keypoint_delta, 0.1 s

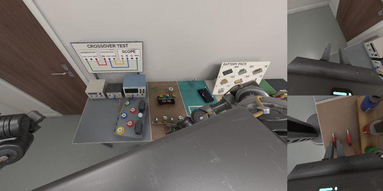R 188 753 175, -36 93 -3, -8 0 100, 10. L -539 471 159, -52 79 31, 52 1 85, 26. Base. Camera 1620, 0 82 57, 100 0 0

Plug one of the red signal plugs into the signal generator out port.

R500502502499500511500500491 L500500501 B500500500
